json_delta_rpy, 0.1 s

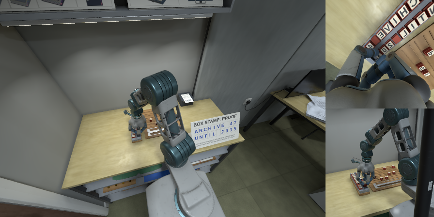R 508 197 60, 0 10 -99, 2 -99 -10, 13, tips 0 -15 157, -23 0 97, 0 17 158, 15 0 128. Base. Camera 18 143 752, 68 -17 -71, -24 -97 0

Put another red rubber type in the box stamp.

{"arm": {"position": {"x": 0.3, "y": 0.2, "z": -0.4}, "grip": 0.00}}
